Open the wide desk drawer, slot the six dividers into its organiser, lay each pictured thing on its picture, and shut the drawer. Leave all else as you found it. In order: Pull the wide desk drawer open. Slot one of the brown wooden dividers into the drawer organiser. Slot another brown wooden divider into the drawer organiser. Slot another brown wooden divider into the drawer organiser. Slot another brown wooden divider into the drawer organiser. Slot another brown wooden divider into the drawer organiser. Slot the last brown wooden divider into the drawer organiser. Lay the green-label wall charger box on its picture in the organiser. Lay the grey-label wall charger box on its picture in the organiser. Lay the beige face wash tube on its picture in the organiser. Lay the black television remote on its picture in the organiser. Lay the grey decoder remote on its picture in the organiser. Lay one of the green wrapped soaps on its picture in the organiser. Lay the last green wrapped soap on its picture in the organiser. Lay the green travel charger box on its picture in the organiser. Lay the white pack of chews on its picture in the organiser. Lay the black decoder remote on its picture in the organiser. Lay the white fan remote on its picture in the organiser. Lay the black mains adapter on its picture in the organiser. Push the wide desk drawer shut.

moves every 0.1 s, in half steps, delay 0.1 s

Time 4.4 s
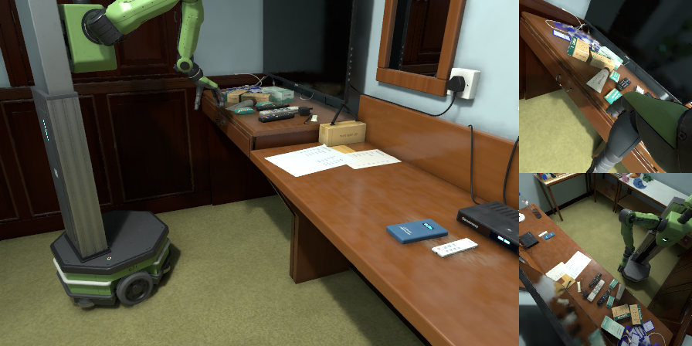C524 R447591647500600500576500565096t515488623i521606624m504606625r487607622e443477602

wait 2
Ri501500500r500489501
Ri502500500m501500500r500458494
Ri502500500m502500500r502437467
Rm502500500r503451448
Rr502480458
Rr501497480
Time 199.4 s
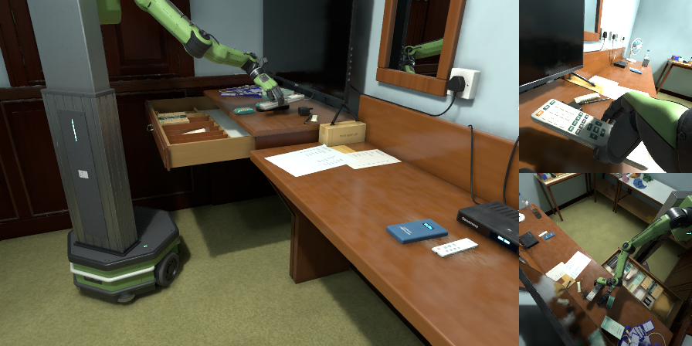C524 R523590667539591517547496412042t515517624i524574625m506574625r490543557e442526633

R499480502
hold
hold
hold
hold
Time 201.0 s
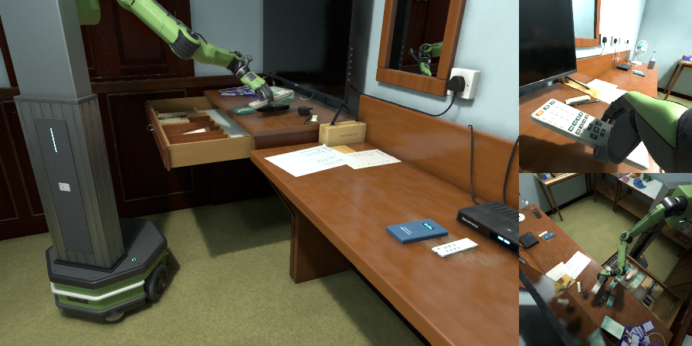C524 R509586656541588523556495417042t515517624i524574625m506574625r490543557e435525610

B429498533
B430498532
B434498530
Rt502536489i498481496r500501499 B439498528
B446498526
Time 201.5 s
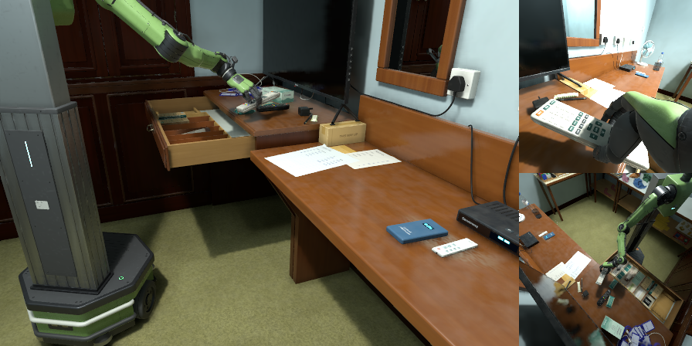C524 R496586641538588528566496425042t515517624i524574625m506574625r490543557e427525587

B454499521
B463499516
B473499511
B484499508
hold
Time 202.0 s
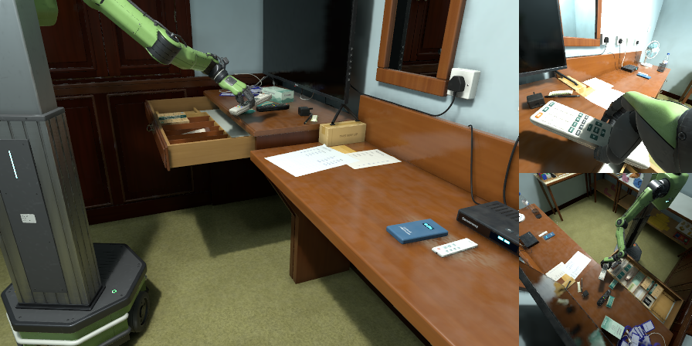C524 R489586632536588531571496429042t514517624i523574626m506575625r490544556e424525571

hold
hold
R500500500
Rt505536489i499481495m500482494
hold
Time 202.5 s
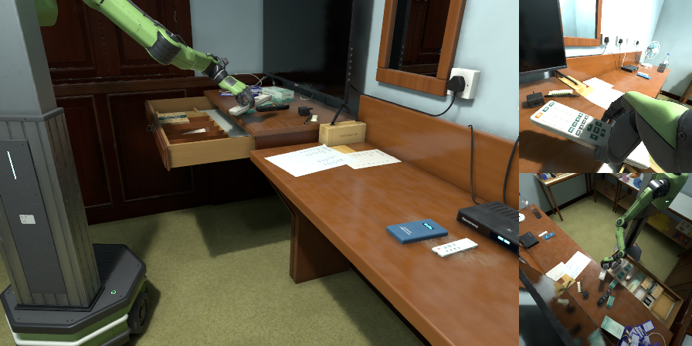C524 R490586632536588530570496429042t514517624i523574626m506575625r490544556e424525571

hold
R474504505501502503500 B500500500
R446508510503506506500
R415512511505508507500
R397510509506510510500
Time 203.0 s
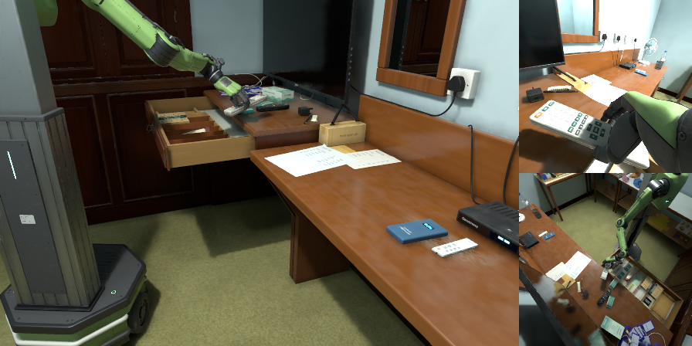C524 R482588633534589530569498427042t515517624i524574626m507575625r490544556e423527571

R386508505506512510500
R385504502505512512500
R384500497505514512500
R384496492505514512500
R390500489504518514500
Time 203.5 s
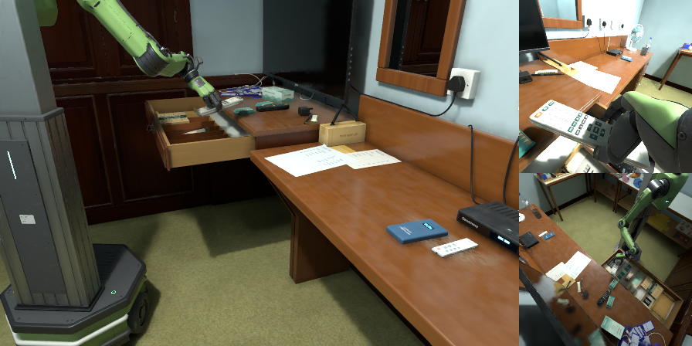C524 R450589633528591531559510420042t515517624i524574626m507575625r490544556e412536566

R402510489498522515500
R434536498490524517500
R467560509483524518500
R485574514480520518500
R487570514480516518500
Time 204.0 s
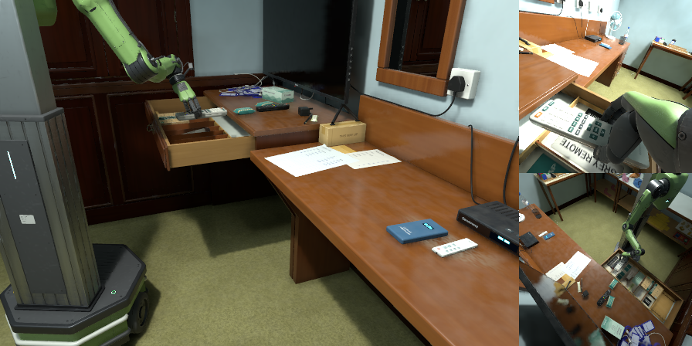C524 R435597632521596519541509409042t515517624i524574626m507575625r490544556e403541572

R489558507486510515500
R492542502492504509500
R496522500
R499506502
Rt505536489
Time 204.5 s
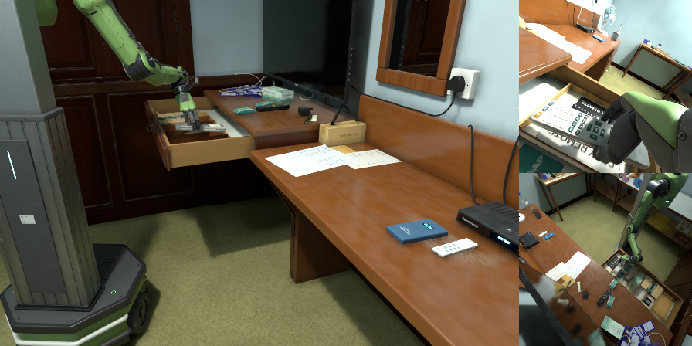C524 R433609633512599510535505407042t515517624i524574626m507575625r490544556e398542585

hold
hold
hold
hold
hold
R500508500499500502500
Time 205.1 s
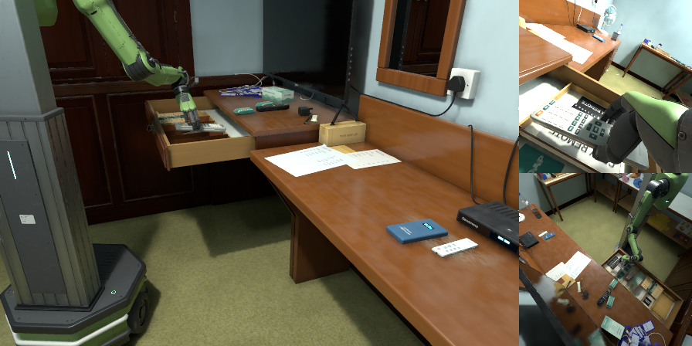C524 R433609633512599510535505407042t516517625i524574626m507574625r490544556e398542585

R500518500498500503500
R500522500497500505500
R502520501497500505500
R502518501498500503500
R500518500498500503500
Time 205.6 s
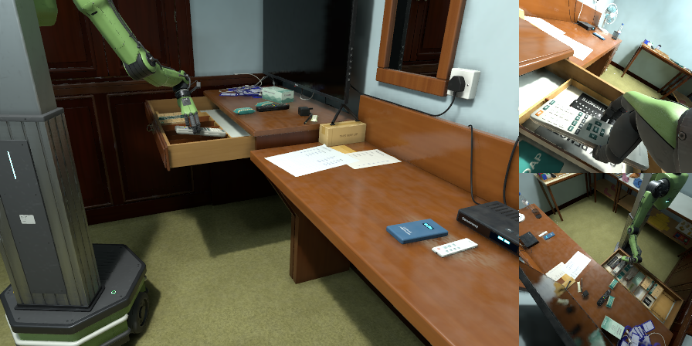C524 R433614633509599507535504407042t516517625i524574626m507574625r490544556e397541588

R499518502498500503500
R499518502497500505500
R500516500
R502514501498498503500
R500514500498498503500
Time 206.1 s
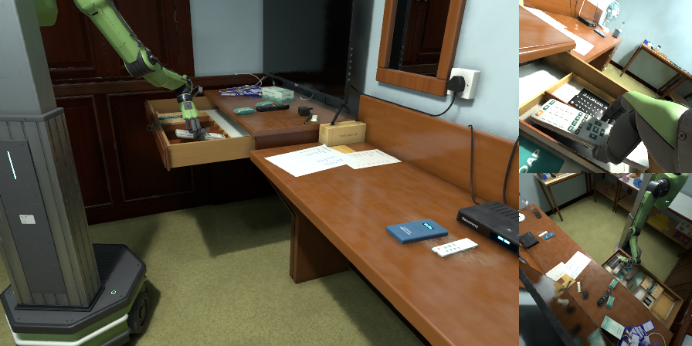C524 R433619633505600505535503406042t516517625i524574626m507574625r490544556e396540592

R499514502498500503500
R500512500498500503500
R502510501498500503500
hold
hold
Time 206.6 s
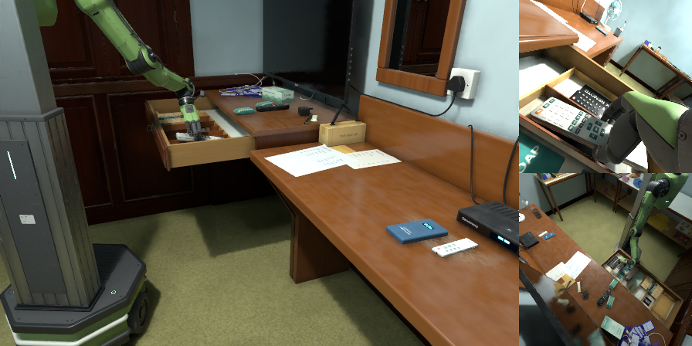C524 R434622633501600504535503407042t516517625i524574626m507574625r490544556e396538597

hold
R500500500t501519496i499491498m499491497
Rt499500500i500499500m500499500
Rt500499500i500501500m500501500
Rt500498500i500503500m500503500
Rt501498500i500504500m500504500
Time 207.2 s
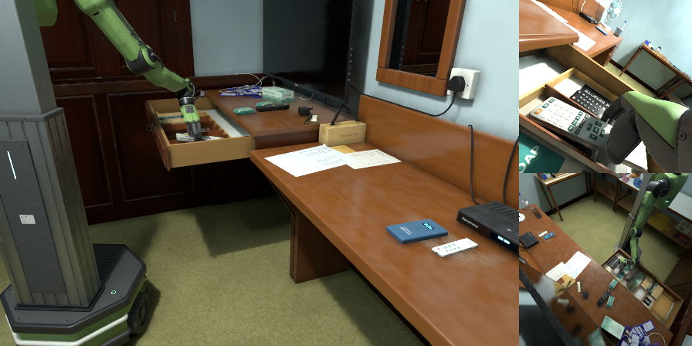C524 R434622633501600504535503407047t516514625i525575626m507576625r490544556e396538597

Rt500494500i500507500m500508500r500499502
Ri499506500m500506500r500499505
Rt499498500r500499505
Rr500499505
Rr500499505
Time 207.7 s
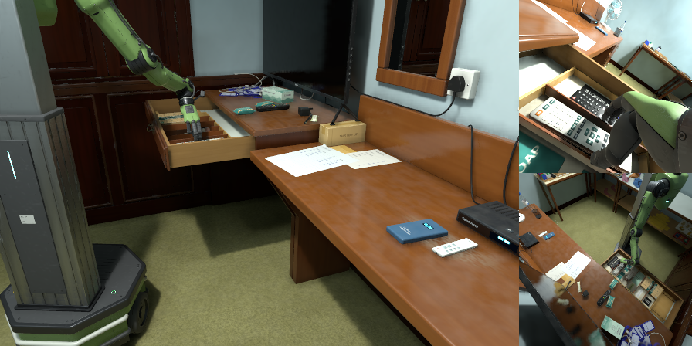C524 R434622633501600504535503407059t516509625i524583626m506583625r490542560e396538597

R498492499t500501500r500498504
R498478499500500496500r500499503
R500460500502498492500
R500444500502498492500
R514438504500490496500i500501500
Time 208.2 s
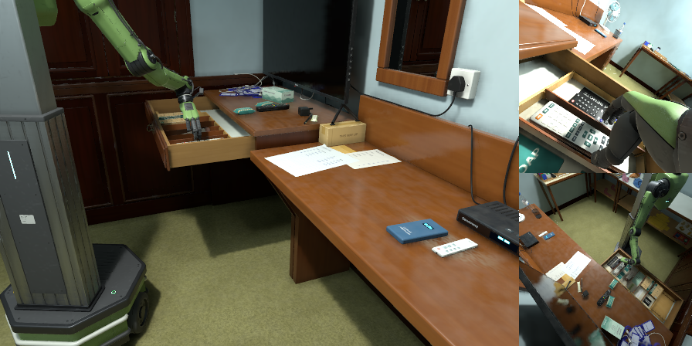C524 R434618633504600504536503407058t515510625i524583626m506583625r490540566e396539593

R541438510495476501500
R565442515489464510500t500499500i500501500m500501500
R578448518486458515500
R582452514485456517500i500501500m500502500
R583450509484456516500t500499500
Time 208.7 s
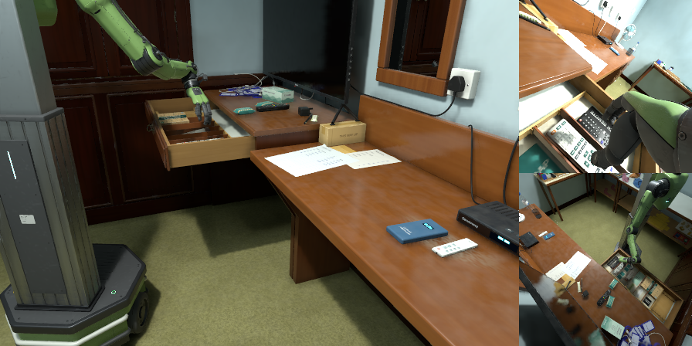C524 R447602636498600498560500420060t515509625i524584626m506584625r490540566e407534591

R581446504484456516500t500498500i500502500
R579444500484458516500m500501500
R568450495485462514500
R551460495487472511500
R531474495491482507500
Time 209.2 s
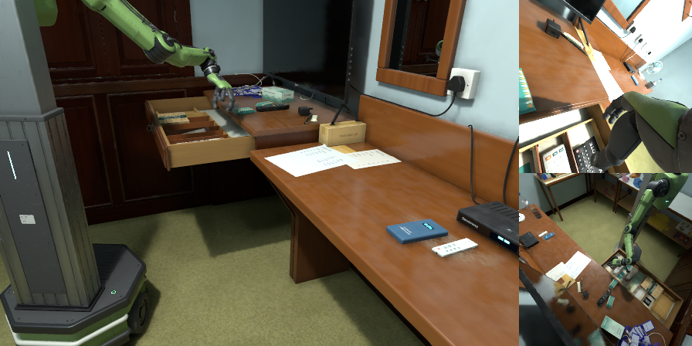C524 R465589636489598483583500444063t515508625i524586626m507586625r490540566e415526594

hold
R501498498
hold
R500500500
B502500499
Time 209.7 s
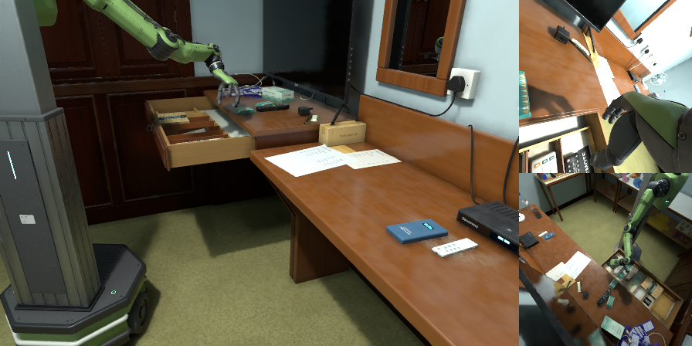C524 R469586636487597478587500451063t515508625i524586626m507586625r490540566e417524595

B507500497
B516500494
B525500492
B533500489
B541500486
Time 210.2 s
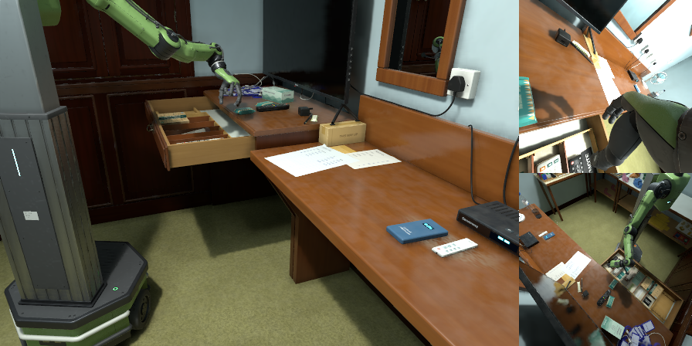C524 R471586640487597478586500449063t515508625i524586626m507586625r490540566e418524599

B548499483
B555499480
B560499479
B564499479
B568499476
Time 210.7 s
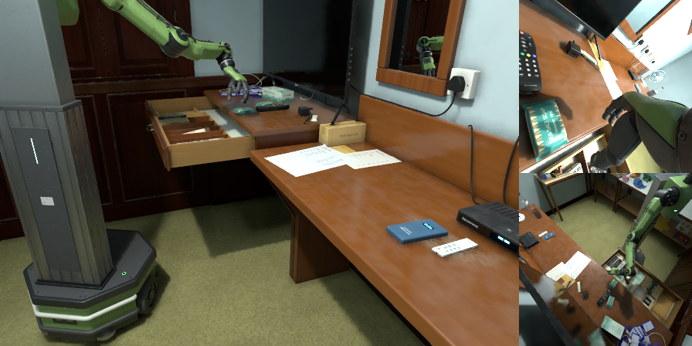C524 R479586657486597479583500444063t515508625i524586626m507586625r490540566e423524618

R500500500 B571498475
R501500498 B574498473
B574498474
B573498475
B572498475
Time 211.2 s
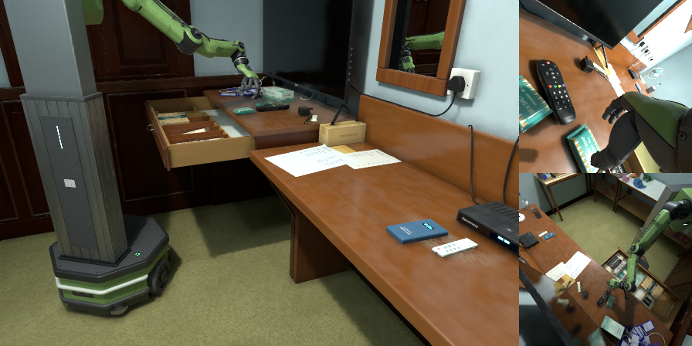C524 R493586681483597481576500435063t515508625i524586626m507586625r490540566e434524651

B571498476
B566499478
B562499479
B557499480
B551499481
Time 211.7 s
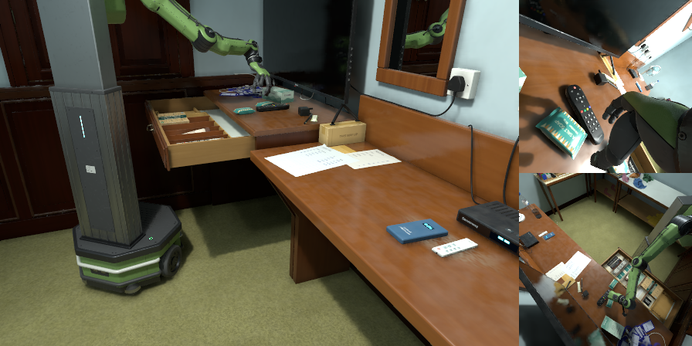C524 R505586699482597482571500430063t515508625i524586626m507586625r490540566e443524671

R498498499 B544499485
B537499487
B529500491
B520500494
B512500496
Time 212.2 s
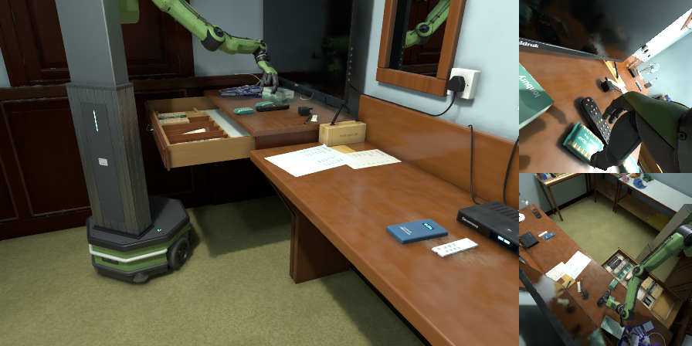C524 R513586710481597483568500426063t515508625i524586626m507586625r490540566e451524686

hold
hold
hold
hold
hold
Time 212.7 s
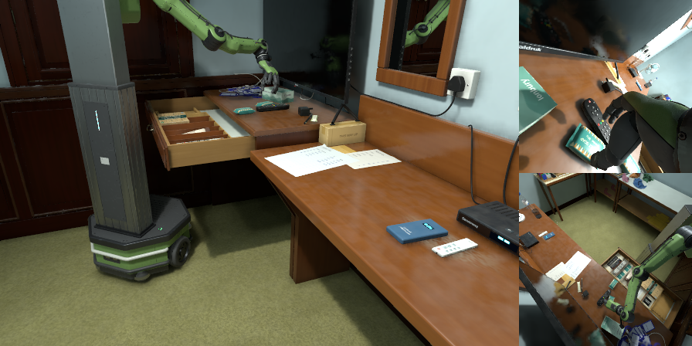C524 R514586710481597483567500426063t515508625i524586626m507586625r490540566e452524688

R501522503504500493500
R500544504510500487500
R496556502515500483500
R499554502515500483500
R500546500514500485500
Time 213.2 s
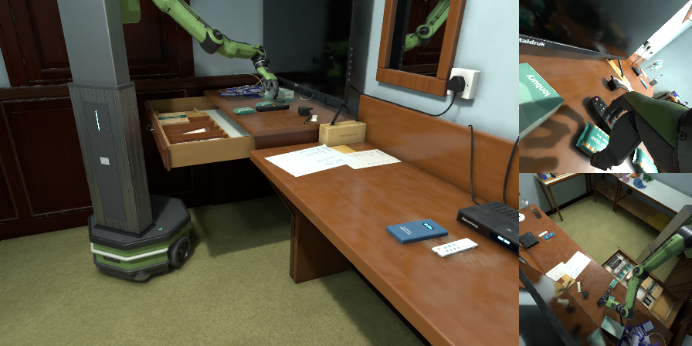C524 R514595711490599490567500426063t515508625i524586626m507586625r490540566e449527686

R498534499512500488500t500502500i500498500m500498500
R498520499t500505500m500497500
R501506498t500502500m500498500
Rt500506500i500497500m500497500r500500499
Rt500499500i500499500m500501500r500499500
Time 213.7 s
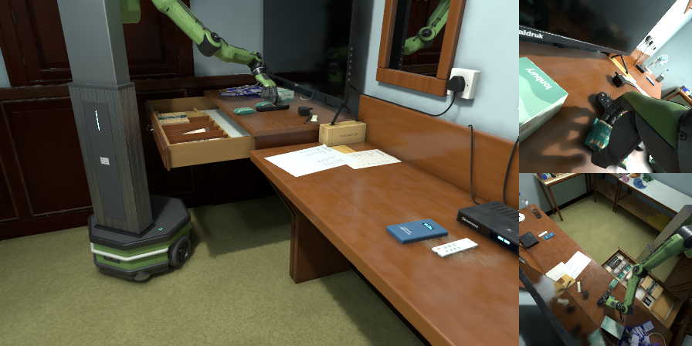C524 R514601711496600497567500426058t515511625i524584626m506583625r490540566e447530683

Rt500502500i500497500m500496500
Rt500503500i500495500m500495500r500500501
hold
Rt500504500i500495500m500495500
R500500500t500499500i500498500m499500500
Rt500507499i500497499m500497499r500500499
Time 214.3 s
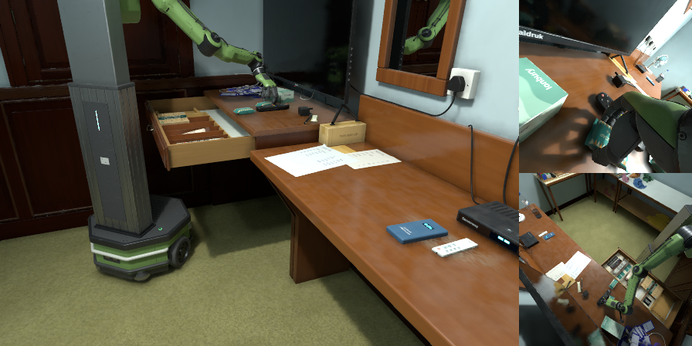C524 R515601711496600497567500426050t515513625i524578626m506578626r490540566e447530683

Rt501516498i499494499m500494498r500500497
Rt501522496i499491499m500491498
Rr500500497
Rt501521496i499488498m500489497r500500497
Rt501520496r500500497
Rr500500497
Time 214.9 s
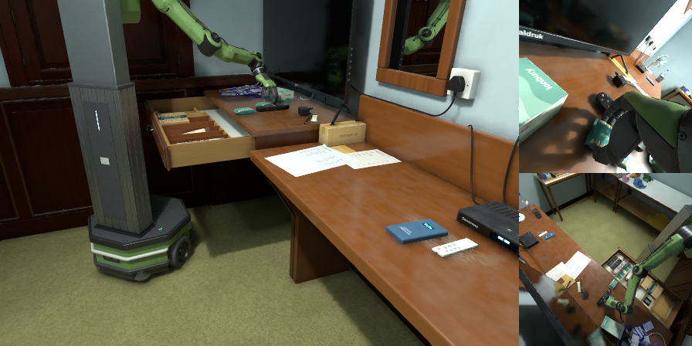C524 R515601711496600497567500426047t515516624i523578625m506578625r490540562e447530683

hold
Ri499489499m499489498r500501497
hold
R500490500496500502500
R500474500494500503500r500501498
R502454504490500506500
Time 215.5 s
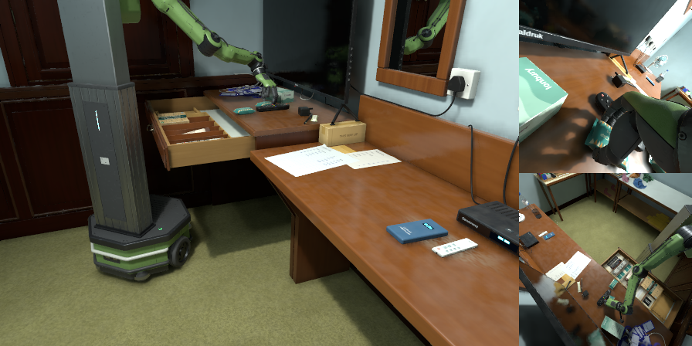C524 R514600711495600495567500426047t515515624i523577626m506577625r490541557e448529683

R501440503488500509500
R502438504488500509500
R502450501490500508500
R500468500494500506500
R498484499
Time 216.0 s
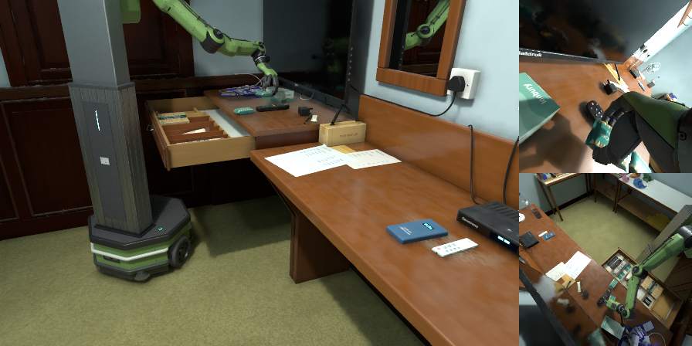C524 R515587711489599487567497426047t515515624i523577626m506577625r490542556e451526685

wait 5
R500500500
hold
hold
hold
B498500502
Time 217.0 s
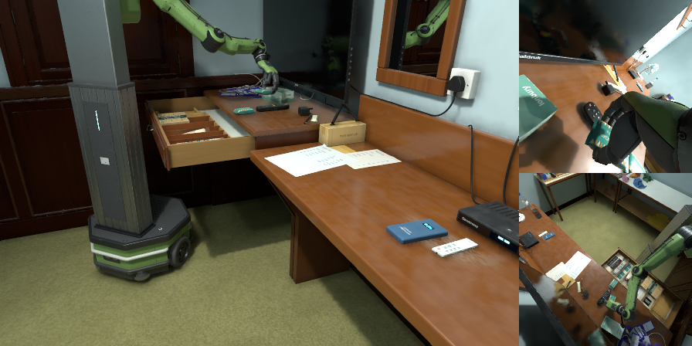C524 R515585711488598485567497426047t515515624i523577626m506577625r490542556e451525685

B491500506
B480500513
B468499521
R496496495 B459499528
B450499532
